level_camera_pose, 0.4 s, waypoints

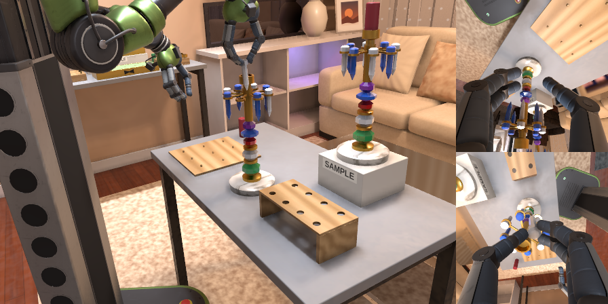R 31 149 958, 2 100 0, -93 2 -36, 12, tips 0 -14 145, 12 15 147, -12 15 147. L -153 269 1127, 31 94 -14, 43 0 90, 31, tips 0 25 145, 12 -24 147, -12 -24 147. Base. Camera 538, -3 39 92, 100 7 0
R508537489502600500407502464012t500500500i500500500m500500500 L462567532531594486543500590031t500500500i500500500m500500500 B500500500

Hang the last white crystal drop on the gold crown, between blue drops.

R504540493501600501408502462000t500509496i500492497m500491496 Lt500499500
